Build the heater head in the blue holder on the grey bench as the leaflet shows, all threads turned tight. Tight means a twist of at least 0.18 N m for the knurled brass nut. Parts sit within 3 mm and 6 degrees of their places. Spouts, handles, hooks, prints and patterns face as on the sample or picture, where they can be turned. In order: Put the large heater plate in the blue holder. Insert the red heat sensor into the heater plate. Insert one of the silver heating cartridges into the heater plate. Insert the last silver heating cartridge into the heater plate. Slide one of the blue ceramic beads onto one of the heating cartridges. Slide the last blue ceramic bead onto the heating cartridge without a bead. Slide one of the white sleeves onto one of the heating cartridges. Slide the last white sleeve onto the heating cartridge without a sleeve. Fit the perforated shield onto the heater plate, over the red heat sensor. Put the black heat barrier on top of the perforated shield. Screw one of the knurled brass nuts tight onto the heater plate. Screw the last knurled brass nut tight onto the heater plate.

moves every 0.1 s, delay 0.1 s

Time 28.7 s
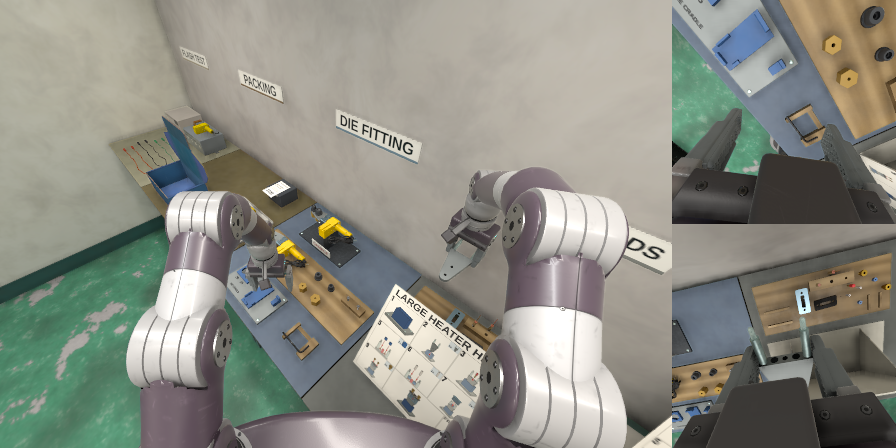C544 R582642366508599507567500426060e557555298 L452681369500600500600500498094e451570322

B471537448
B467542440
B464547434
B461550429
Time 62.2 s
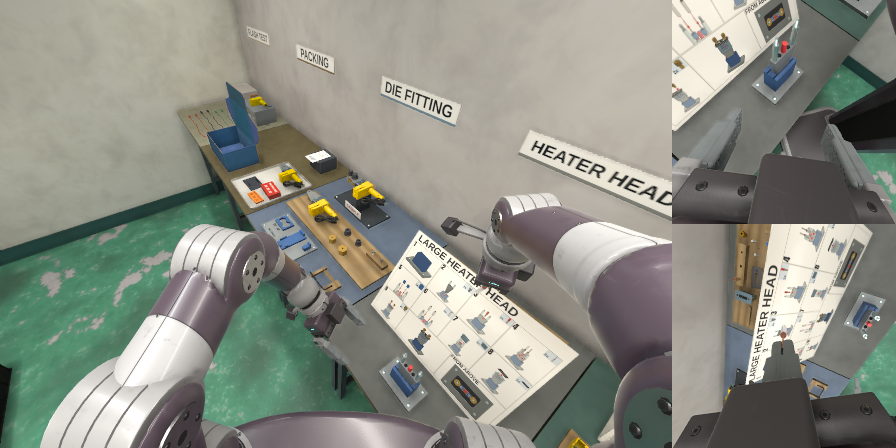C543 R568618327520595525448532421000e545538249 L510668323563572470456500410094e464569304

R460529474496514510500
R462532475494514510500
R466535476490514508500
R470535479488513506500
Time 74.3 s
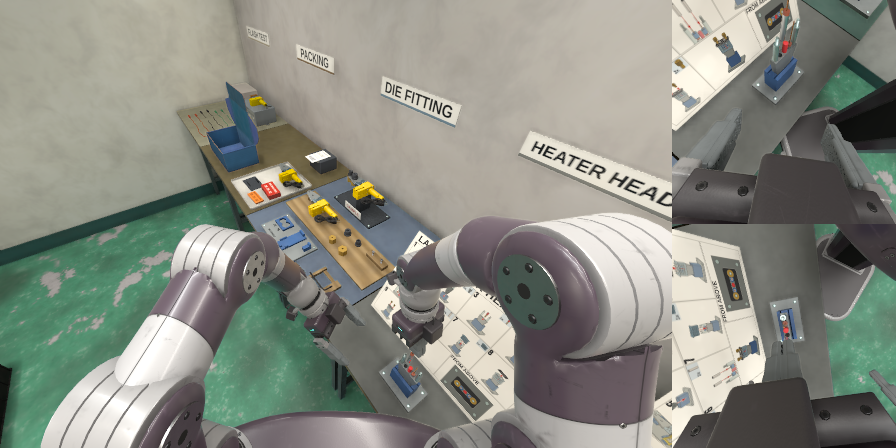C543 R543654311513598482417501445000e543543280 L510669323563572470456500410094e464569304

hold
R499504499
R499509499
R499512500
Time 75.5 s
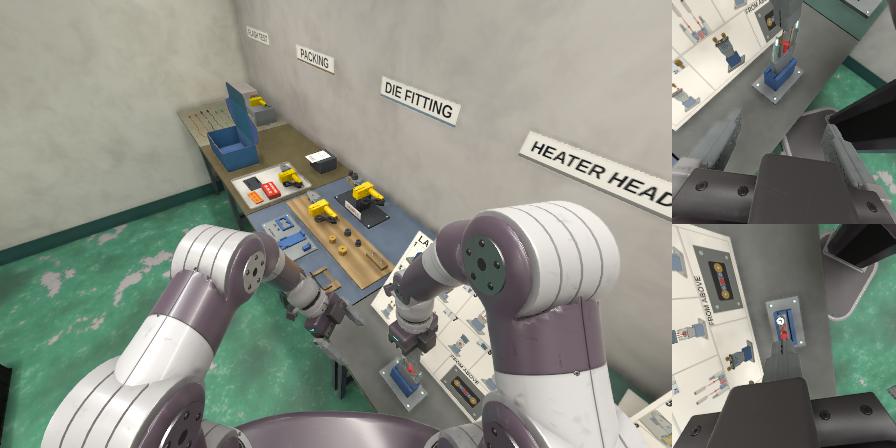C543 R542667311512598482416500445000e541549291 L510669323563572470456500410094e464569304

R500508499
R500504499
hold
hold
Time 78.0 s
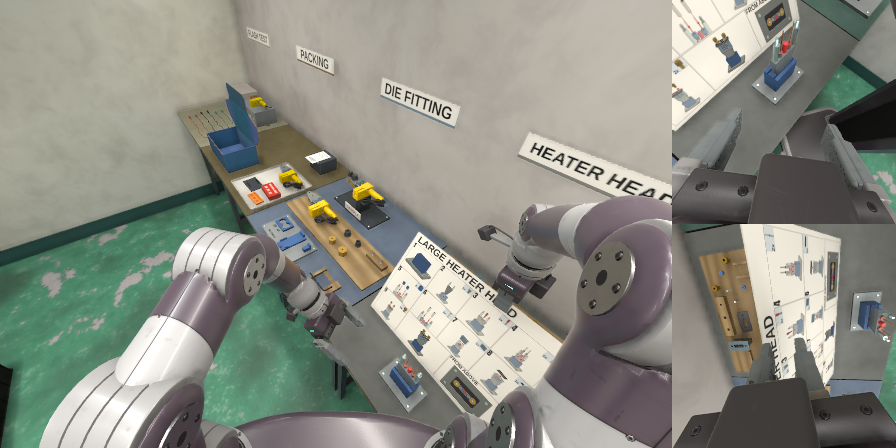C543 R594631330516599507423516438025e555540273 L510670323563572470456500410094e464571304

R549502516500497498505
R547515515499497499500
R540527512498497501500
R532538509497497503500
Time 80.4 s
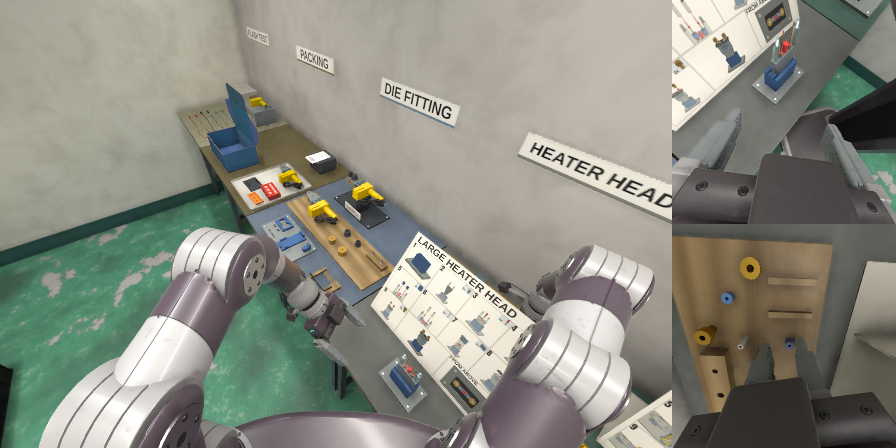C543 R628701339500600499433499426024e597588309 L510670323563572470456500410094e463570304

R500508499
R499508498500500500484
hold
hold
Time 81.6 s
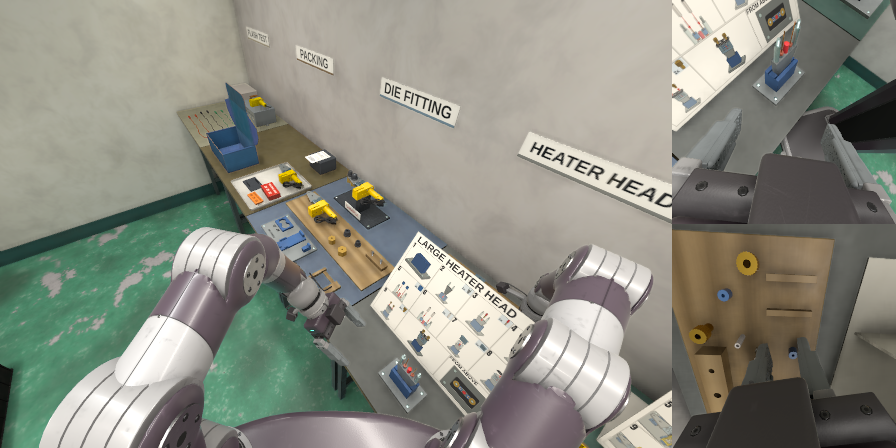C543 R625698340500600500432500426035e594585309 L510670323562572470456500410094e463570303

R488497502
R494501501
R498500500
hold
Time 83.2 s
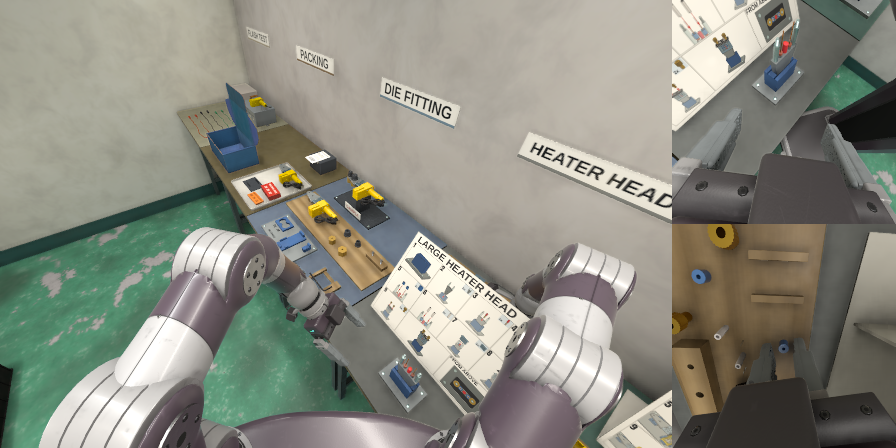C543 R622703342500600500433500426024e594589311 L510670323563572470456500410094e463570303

R499498499500500500485
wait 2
R499499499
R499499499500500500497
R499499499500500500507
hold
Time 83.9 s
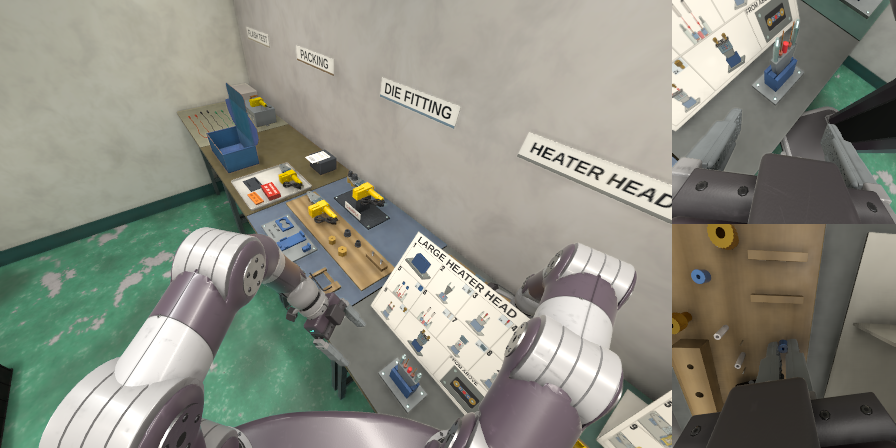C543 R622703341500600499433499426010e594589311 L510670323563572470456500410094e463570304

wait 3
R499492499
R499484499
R499476499
R498467499500501500500
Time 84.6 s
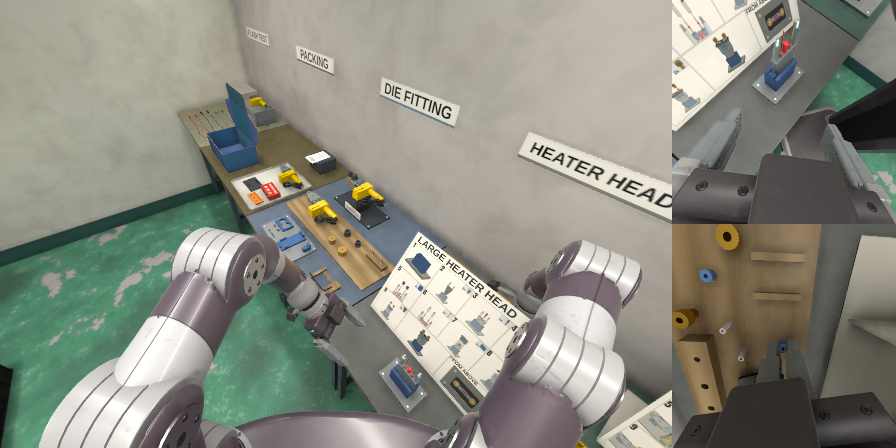C543 R622697341500600500433500426010e593584310 L510670323563572470456500410094e463570303

R495458497500502500500
R493451496500502500500
R491447496500502500500
R490447495500503500500
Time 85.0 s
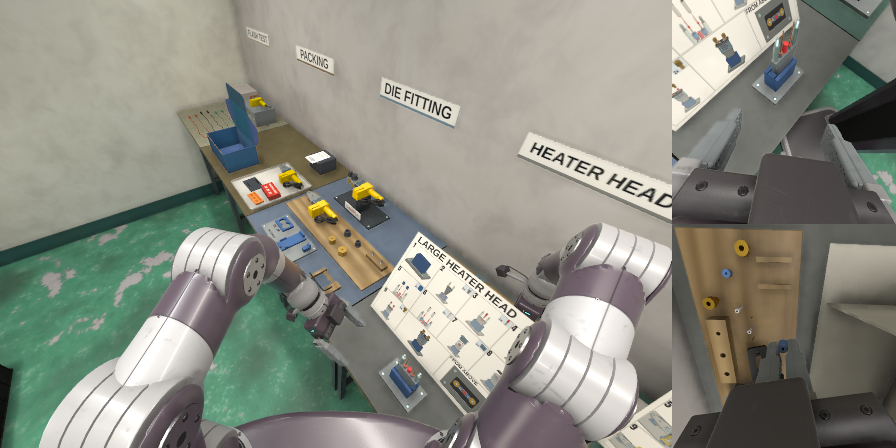C543 R620677341501600501431501428010e587569304 L510670323562572470456500410094e463570304

R490446495501503500500
R490446496502502499500
R489447496503503497500
R486448494504503497500
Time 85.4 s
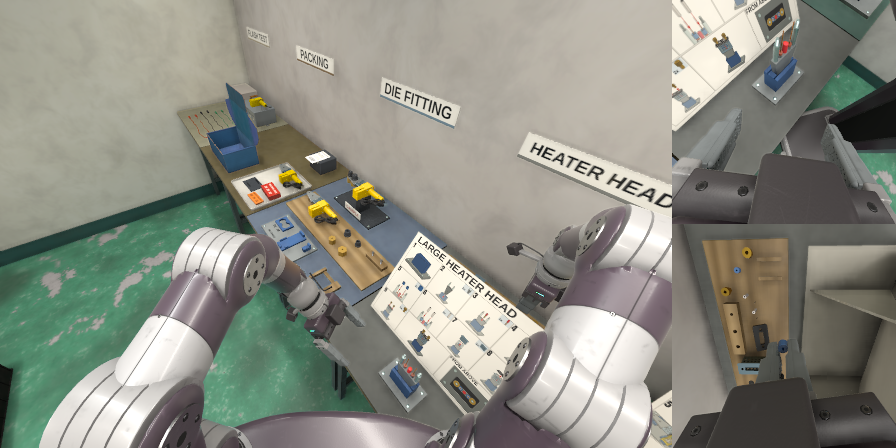C543 R616656339503600504428505431010e580558297 L510670323562572470456500410094e464570304

R480451492505502497500
R473455489505502498500
R465466485503503500500
R457476482501503501500
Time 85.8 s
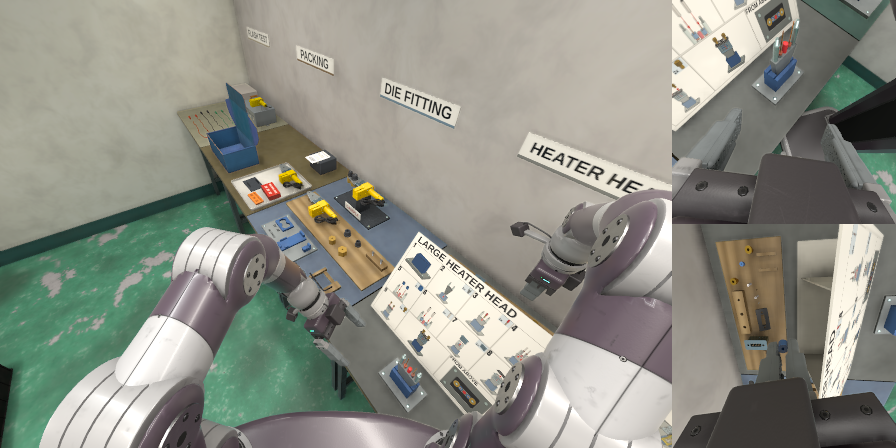C543 R604635335508599511425513435010e563543280 L510670323562572470456500410094e464570304

R452490480500502502500
R450501478498502503500
R451510478496503504500
R452516479495503505500
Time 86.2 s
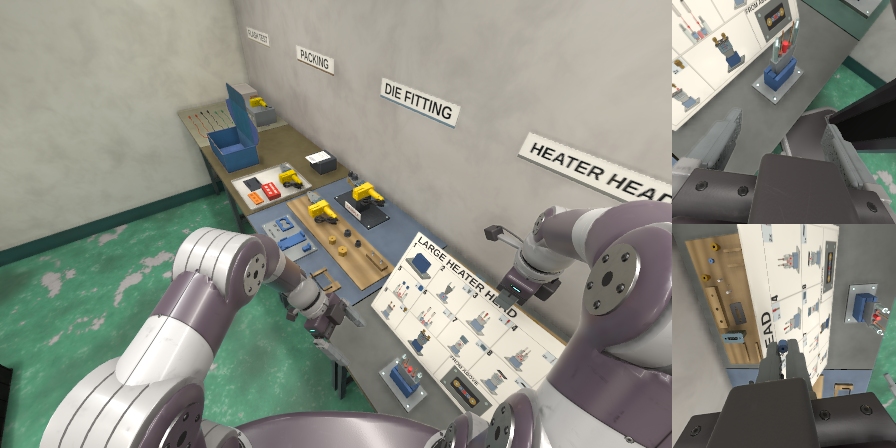C543 R583634326505599508422510438010e553540270 L510670323563572470456500410094e464571304

R453519479495502505500
R453520479496502505500
R453522480497503504500
R453523480
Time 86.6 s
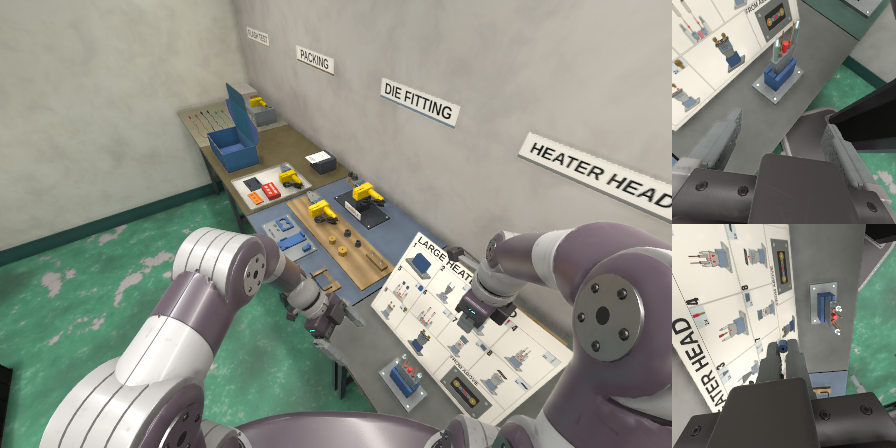C543 R565642318501600502420502440010e549540266 L510670323562572470456500410094e464570304

R456525480499502502500
R459528482500503502500
R468534487
R479536492500502502500
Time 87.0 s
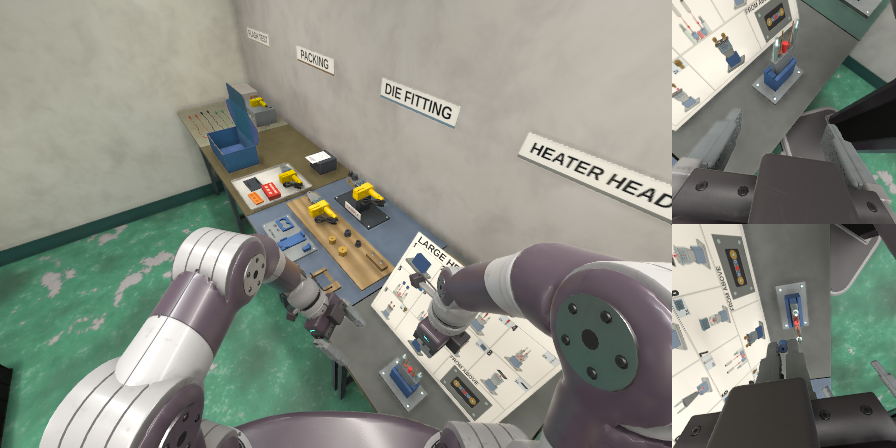C543 R546656310500600501418500443010e546542270 L510670323563572470456501410094e464570304

R489529496
R496519498501501501500
R499509499
R500502498
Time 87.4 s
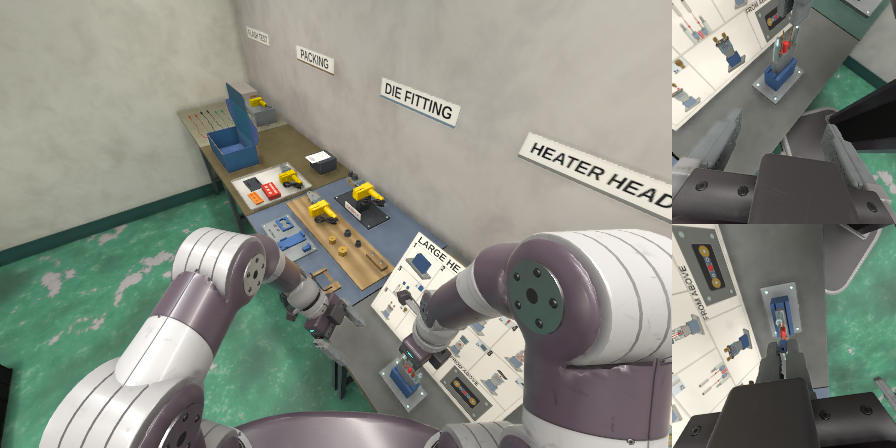C543 R543666309498600501417499445010e546545278 L510670323563572470456500410094e464570304

hold
hold
R501502500499500499500
R501506500
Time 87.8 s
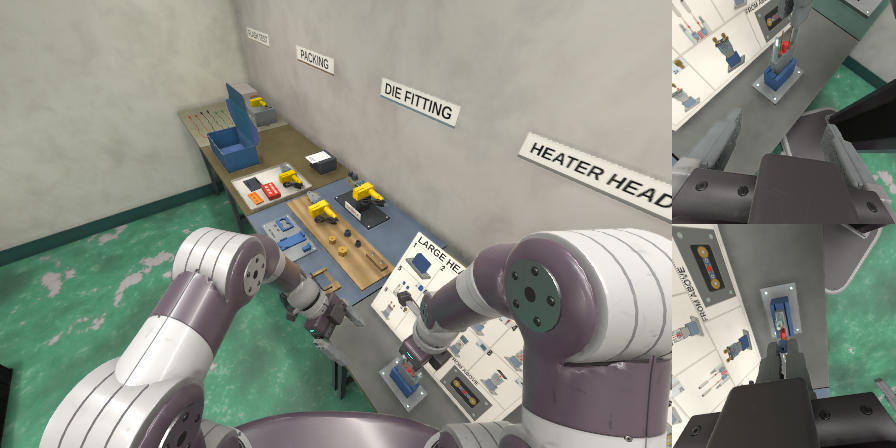C543 R544666309499600501417500445010e546546279 L510670323563572470456500410094e464570304

R501507499
R500506499
R500509499
R500513499
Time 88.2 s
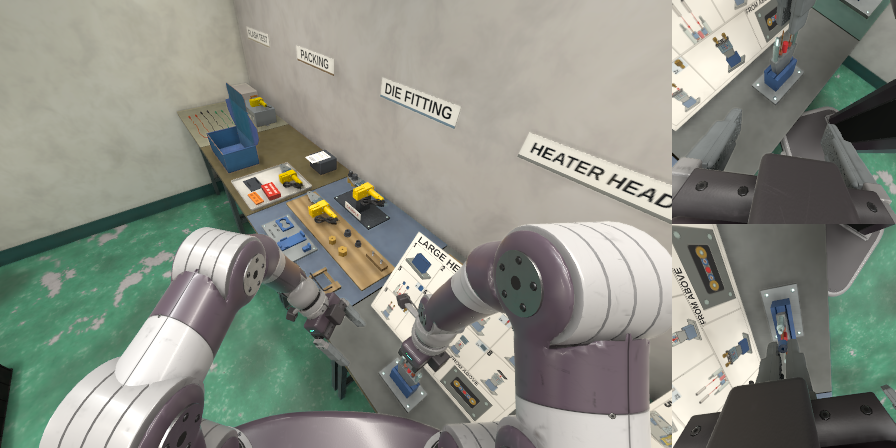C543 R544670309499600500417500445010e545548283 L510670323563572470456500410094e464570304

R499516500
R499516500
R500513499
R500508499
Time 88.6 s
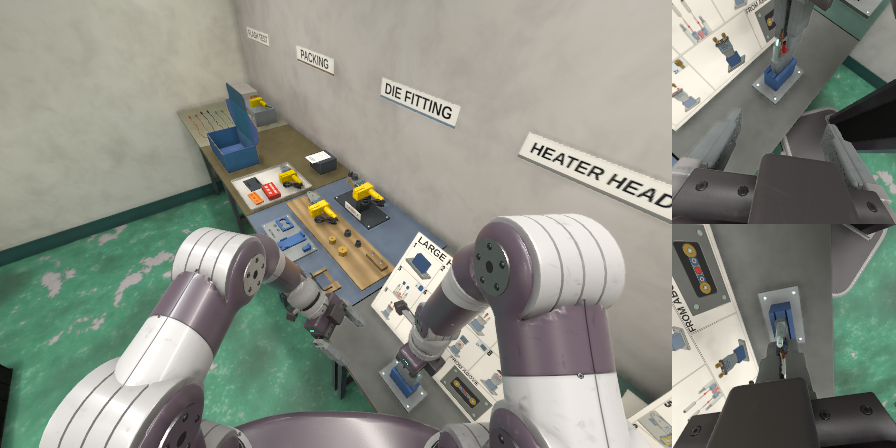C543 R544677309499600500417500445010e545552290 L510670323563572470456500410094e464570304

hold
R499500499
hold
hold
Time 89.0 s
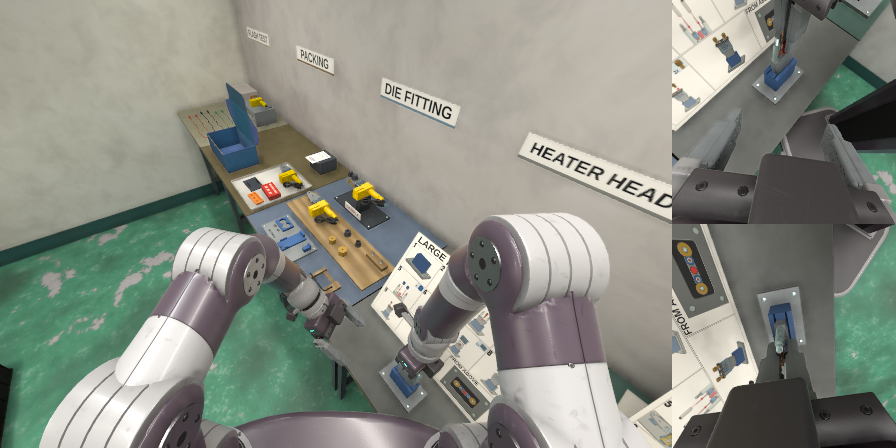C543 R544678309499600501417500445010e545553291 L510670323563572470456500410094e464570304

hold
hold
hold
R500499499500500500510
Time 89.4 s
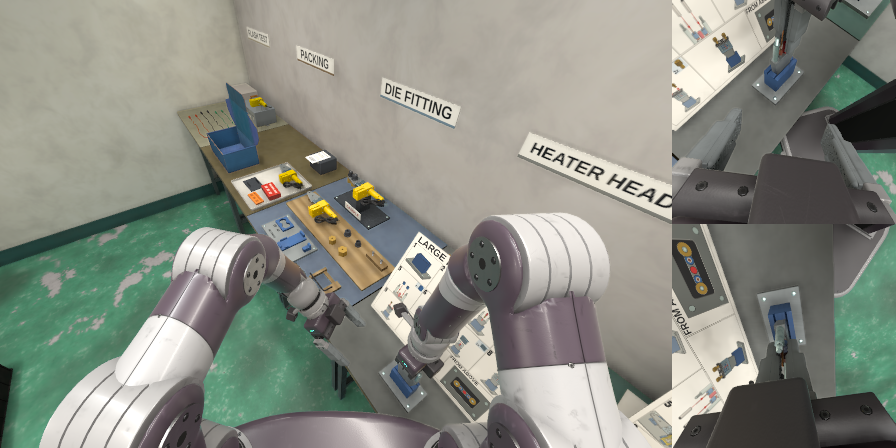C543 R544678309499600501417500445010e545553291 L510670323563572470456500410094e464571304

R500499499500500500508
hold
hold
R500497499
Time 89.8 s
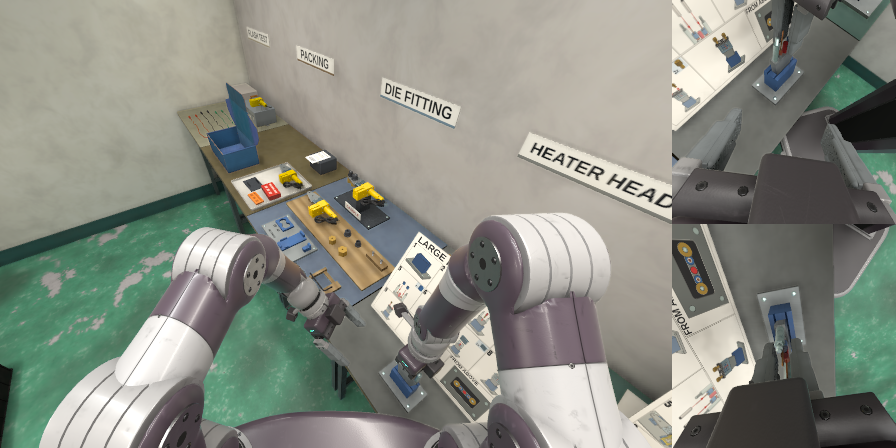C543 R544678309499600501417500445018e545553291 L510670323563572470456500410094e464570304

R500491499
R500483499
R500475499
R502468500500500499500
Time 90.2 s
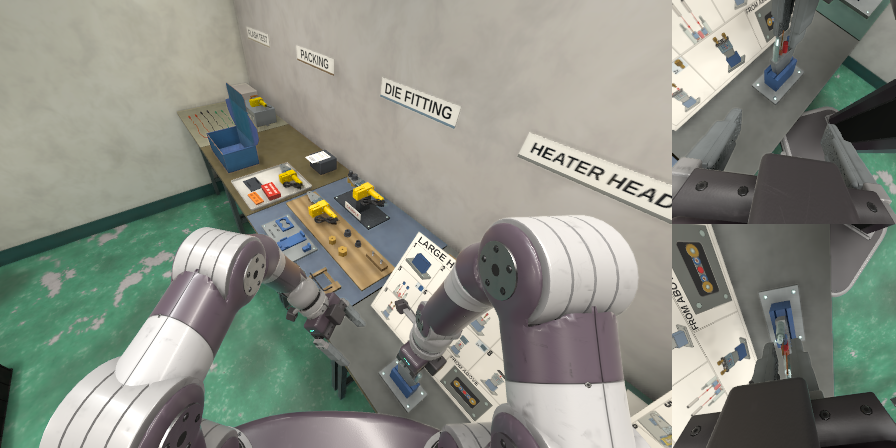C543 R544671309499600501417500445018e545548284 L510670323563572470456500410094e464571304

R507464501500501499500
R515461502500502500503
R525460506499502500500e506485472 Le500500499
R532461508499503499500
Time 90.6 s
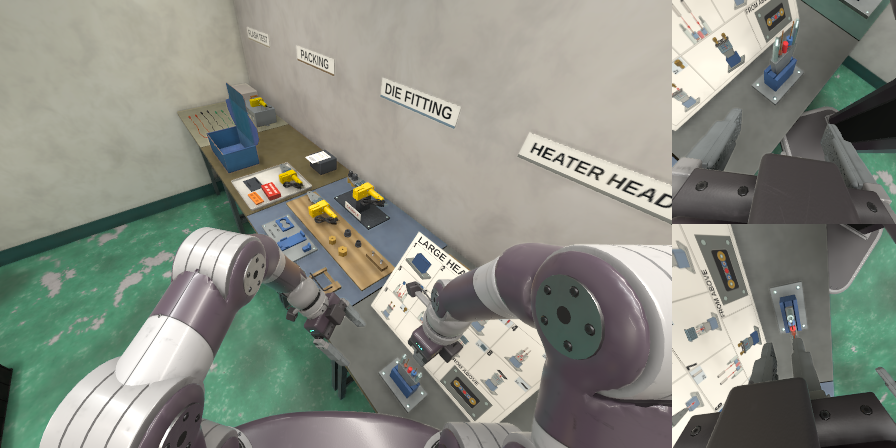C543 R550654311499600501416500446021e547541269 L510670323563572470456500410094e464571304

R536464509500503499500
R539466510501503498503
R542469511503503497500
R544473512504502496500
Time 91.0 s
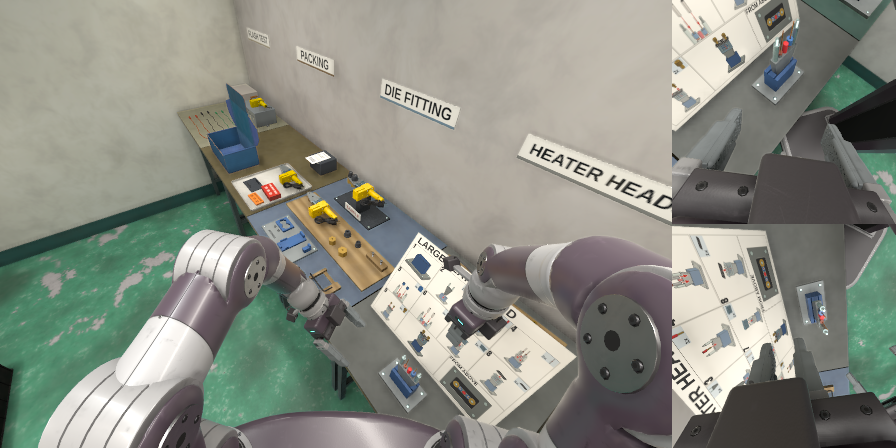C543 R565641315500600503414502450024e548539263 L510671323563572470456500410094e464571304

R546477513504502496500
R548481514504503496503
R550486514503503496500
R551492514503503496500
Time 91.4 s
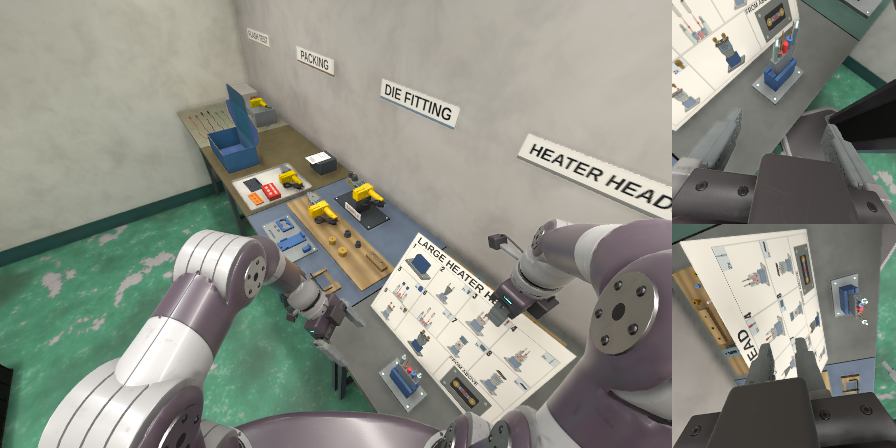C543 R588631322505599510412509454027e552539267 L510671323563572470456501410094e464571304

R551497513502503496500
R551503513500503497503
R550510513499503498500
R547518512499503499500
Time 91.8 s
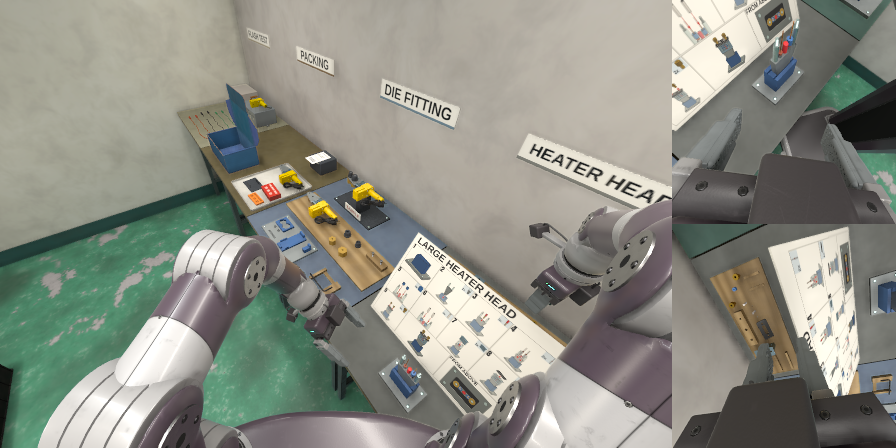C543 R611633328508599510410512458030e564543277 L510671323563572470456501410094e464571304

R543526511499502500500
R539532509498502500504
R534537508498503501500
R529542507498503502500
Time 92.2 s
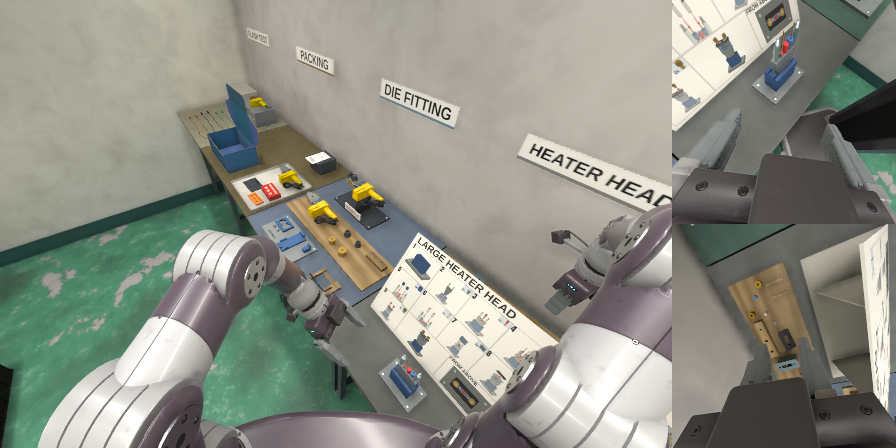C543 R628647332506600506408508461034e580553289 L510671323563572470456501410094e464571304

R524545505497503502500
R520547504497503502500
R518549503498503502500
R517548503499502501500
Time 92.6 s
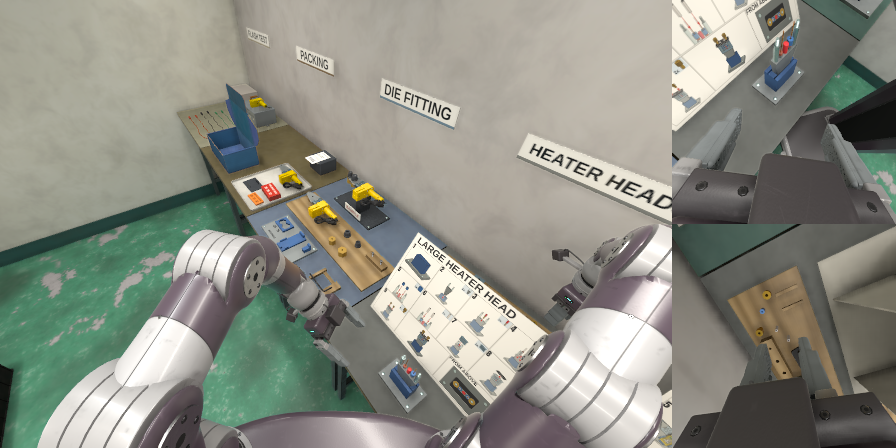C543 R638667334501600501406502465034e594569297 L510671323563572470456500410094e463571303

R517549504499502501500
R517547504499503500500
R516544503
R513537502501502499500
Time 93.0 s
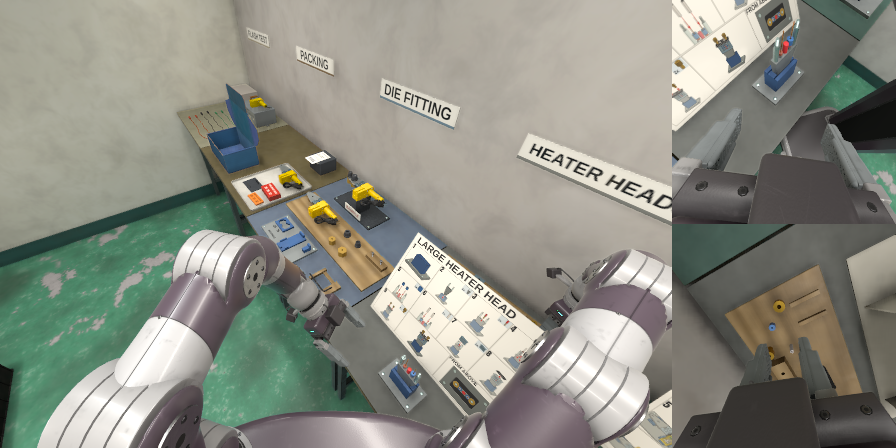C543 R645688336500600499405499468034e603587303 L510671323563572470456500410094e463571303

R508525501
R503514501
R501505500500500499500
hold
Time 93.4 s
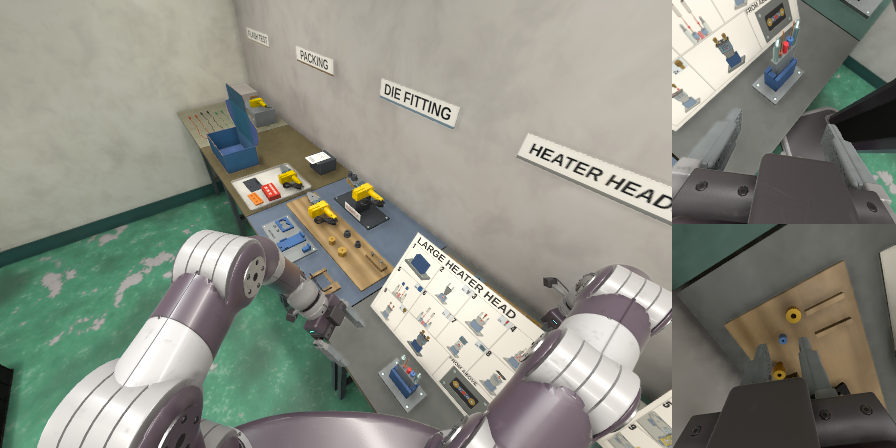C543 R648696337500600500405500470034e605594304 L510671323563572470456500410094e463571303

R499499499
hold
R499501499500500500497
R500505498500500500497
R500509497500500500496
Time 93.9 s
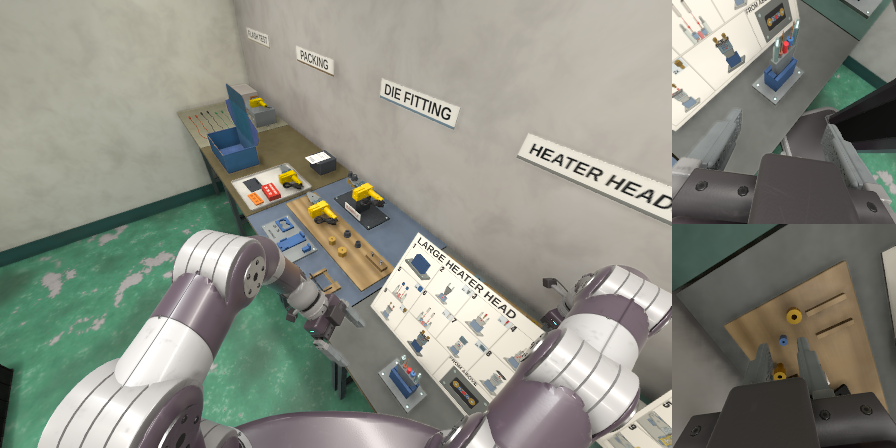C543 R648696337500600500405500469031e605594304 L510671323563572470456500410094e463571303

R500513497
R501513497501501500497
R500511498
R499506499
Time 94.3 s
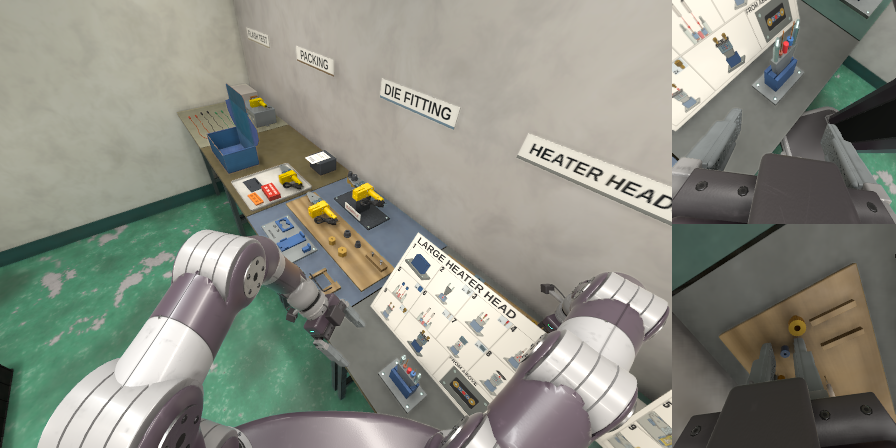C543 R648703336500600500404500470024e607599304 L510671323563572470456500410094e463571303

R499502499
hold
hold
R499498499500500500485
hold
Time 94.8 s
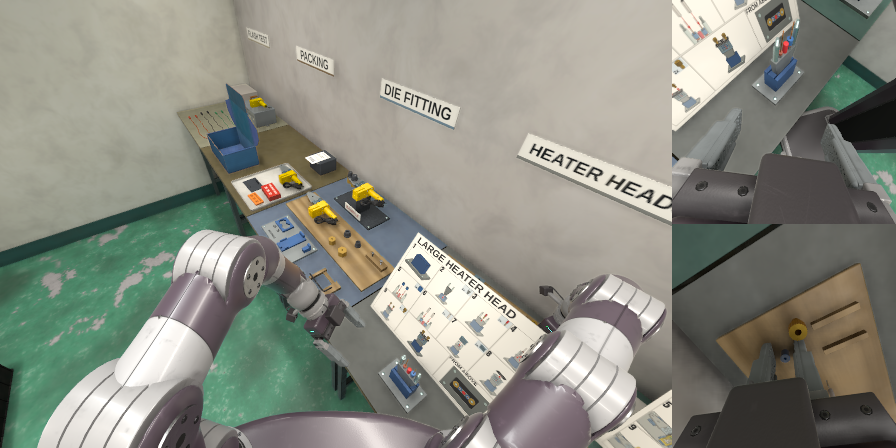C543 R648704336500600500404500470024e607600304 L510671323563572470456500410094e463571303

hold
R499499499
hold
R499499499500500500497
R499499499500500500507
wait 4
R499492499
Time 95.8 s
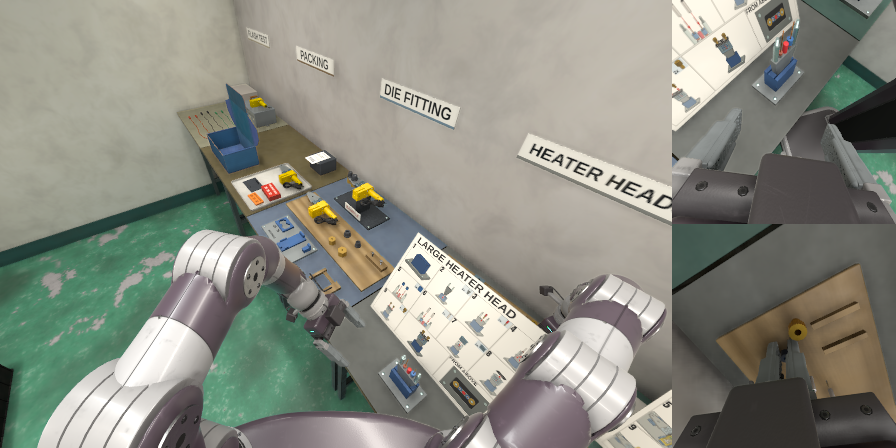C543 R648704336500600500404500470010e607600304 L510671323563572470456500410094e463571303

R499485499
R498476499500499500500
R496468499
R491460497500499500500
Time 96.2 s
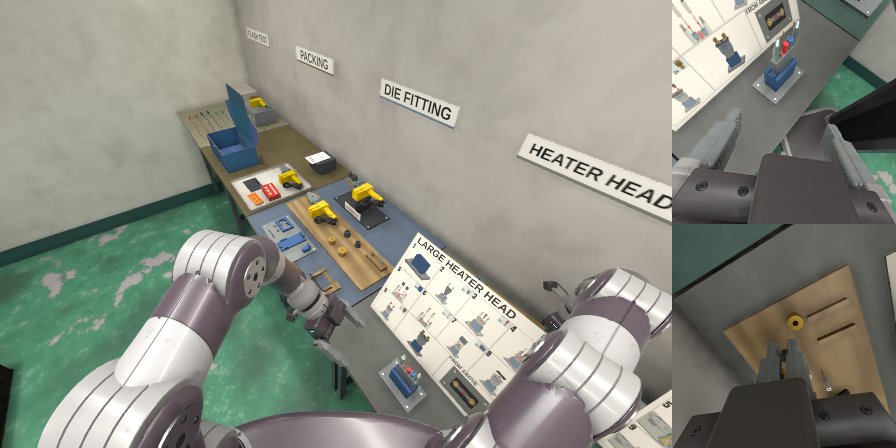C543 R648694336500600500405500469010e605592303 L510671323563572470456500410094e463571303

R484456495500498500500
R478453494500497500500
R475452493500497500500
R475453493500497500500
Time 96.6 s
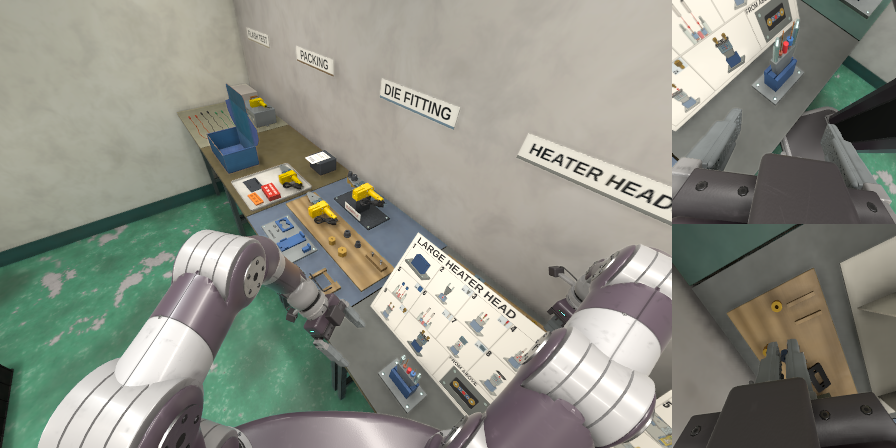C543 R639674333501600501406502466010e596573299 L510671323562572470456500410094e463571304

R475454494501497500500
R475454494502497499500
R474453494502497498500
R472454493503497498500
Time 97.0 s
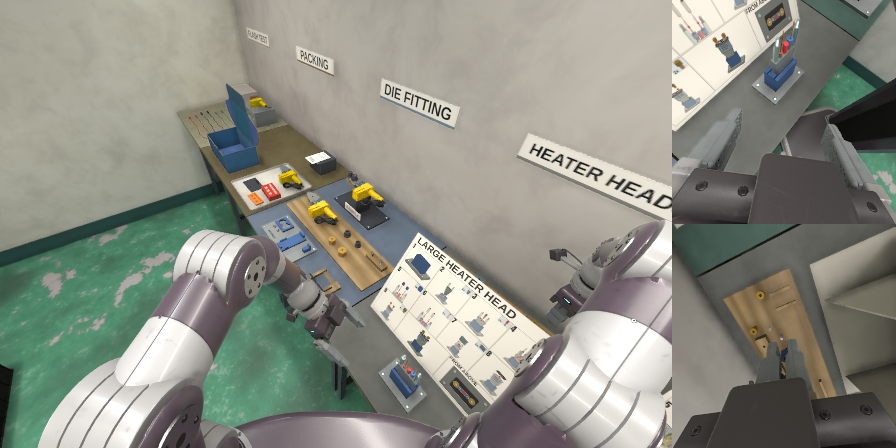C543 R629654331504600504408506462010e583556291 L510671323562572470456500410094e463571304

R470457492503498498500
R465461492502498498500
R461467491502497499500
R456475489501497501500
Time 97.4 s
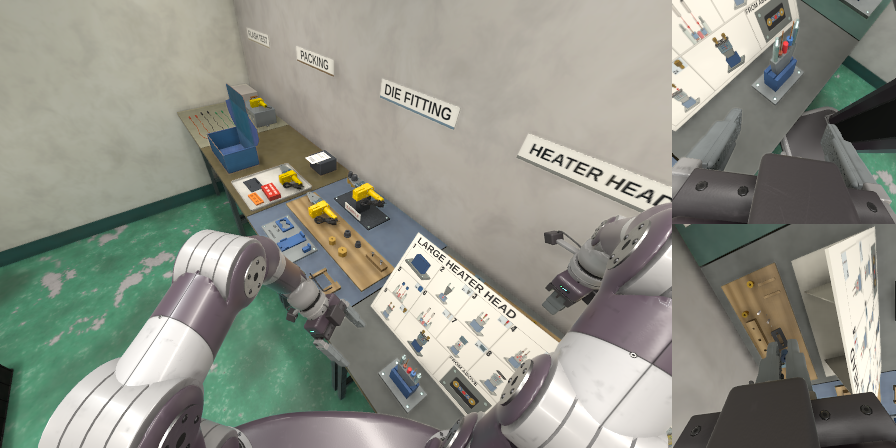C543 R614637328508599509410511458010e568545280 L510671323562572470456500410094e464571304

R451485487500497502500
R449496487499497503500
R449505487497497504500
R450512487496497504500
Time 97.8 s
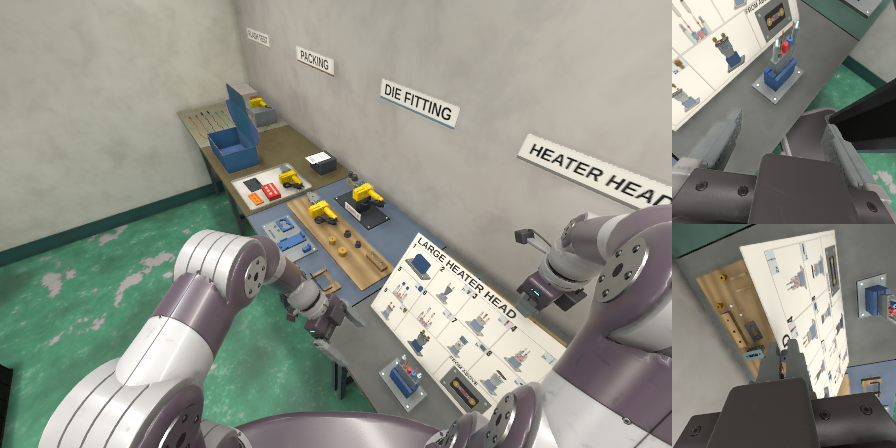C543 R593635323505600507412508454010e556540271 L510671323563572470456500410094e464571304

R451518487496497504500
R453521487497497504500
R452523487497497503500
R453524488498497503500
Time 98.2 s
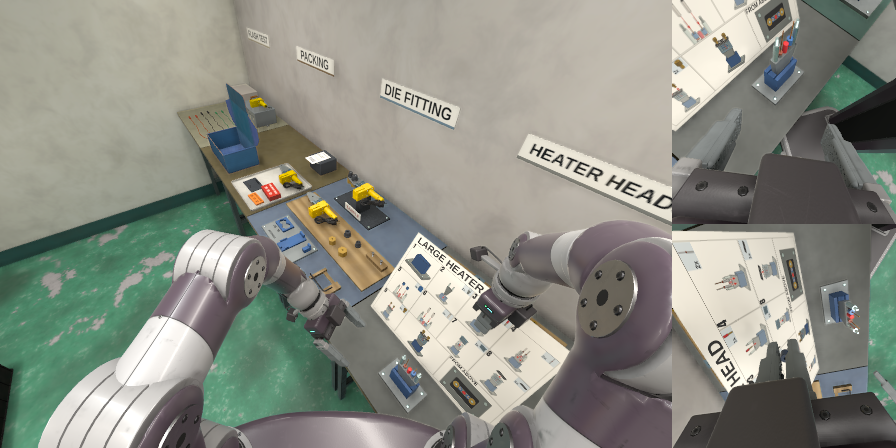C543 R572644318501600502414502450010e551540268 L510671323562572470456500410094e464571304

R455525488499497502500
R455526488500497502500
R456527489501497502500
R460528491
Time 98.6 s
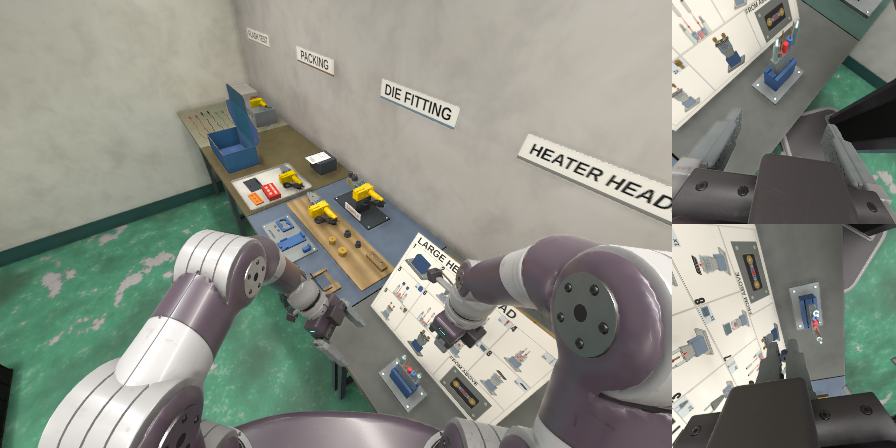C543 R553656313500600501416500446010e548542271 L510671323563572470456500410094e464571304

R467527492501498501500
R478522494
R489515497500499502500
R496508499
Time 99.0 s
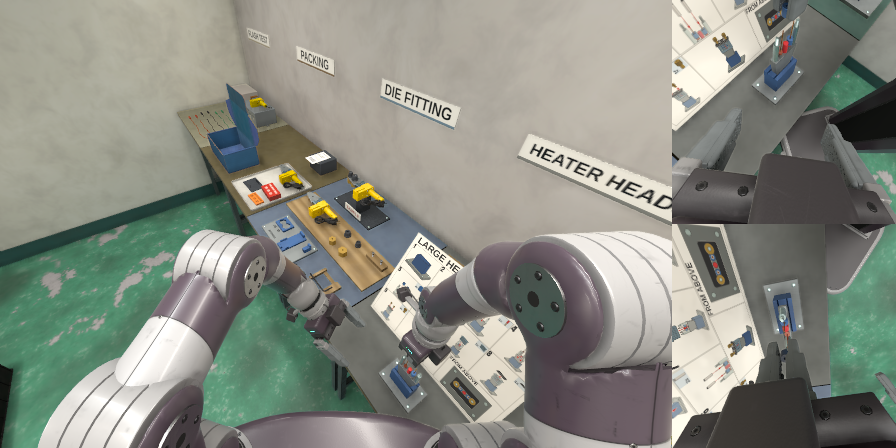C543 R543665311499600501417500444010e545546278 L510671323563572470456500410094e464571304

R499502499
hold
hold
R499502501500500499500
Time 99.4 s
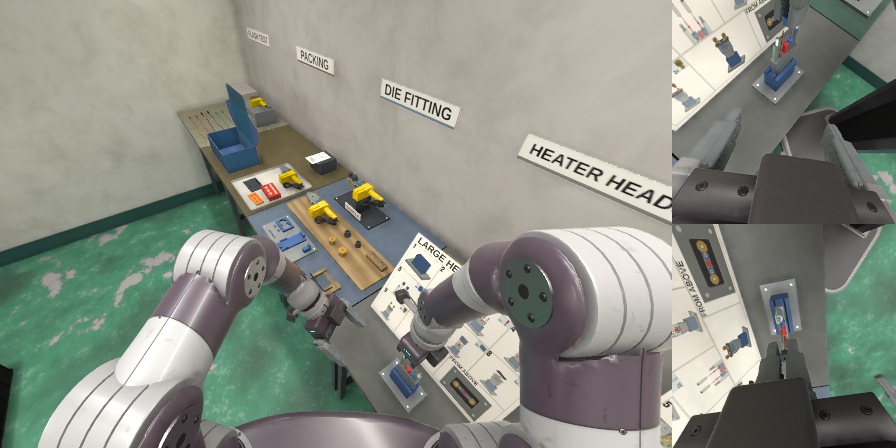C543 R543666311498600501417499444010e545546279 L510671323563572470456500410094e464571304

R499505502500500498500
R499506501
R499506500500500500500
R499510499
